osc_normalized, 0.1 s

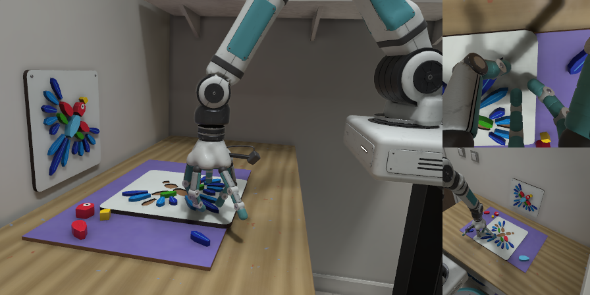R 482 119 53, 0 -1 -100, 86 51 0, 33, tips 0 -25 147, 112 -36 129, 14 20 147, -14 20 147, -113 -36 129. Base. Camera 335 817 350, 17 -96 -23, -98 -18 5

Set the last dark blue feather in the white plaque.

[-0.009, 0.096, 0.001, -0.004, 0.000, -0.255, 0.41, 0.000, 0.000, 0.000, 0.000, 0.000, 0.000, 0.000, 0.000, 0.000, 0.000, 0.000, 0.000, 0.000, 0.000, 0.000, 0.000, 0.000, 0.000]
